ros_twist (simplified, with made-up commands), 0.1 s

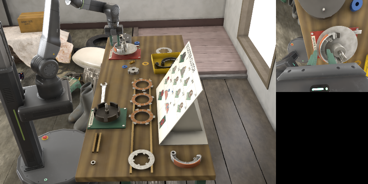R 503 182 81, 0 0 -100, 96 -28 0, 32. Base. Camera 224 -1579 929, 19 80 -57, 97 -26 -4

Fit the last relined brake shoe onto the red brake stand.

twist: {linear: {x: 0.075, y: -0.043, z: 0.204}, angular: {x: 0.00, y: -0.01, z: -0.98}}
gripper: {position: 0.032}
cmd_vel: {linear: {x: 0.000, y: 0.000}, angular: {z: 0.00}}
